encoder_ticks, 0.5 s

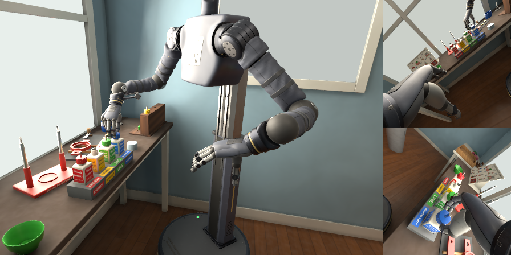R joints -1 44 -21 113 -126 58 156, 413 -209 932, 0 1 -100, 63 77 1, 39, tips 13 19 125, 24 73 126, 6 73 126, -9 40 62, -22 39 57. L joints -36 33 46 109 96 -81 -72, 291 431 1015, 18 -19 -96, -65 72 -26, 96, tips 15 12 123, 21 -106 124, 4 -106 125, -13 -107 122, -28 -104 102. Torso joints 872. Base. Camera 667 908 1362, -49 -81 -33, -86 51 4
2036,2547,1809,3337,616,2702,3826,39,13,19,125,24,73,126,6,73,126,-9,40,62,-22,39,57,1643,2418,2577,3289,3145,1126,1226,96,15,12,123,21,-106,124,4,-106,125,-13,-107,122,-28,-104,102,872,0,0,2048

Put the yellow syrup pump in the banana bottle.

2041,2566,1830,3383,629,2739,3857,57,15,11,125,24,83,126,6,83,126,-9,40,66,-22,40,59,1642,2418,2577,3289,3145,1126,1226,96,15,12,123,21,-106,124,4,-106,125,-13,-107,122,-28,-104,102,872,0,0,2048
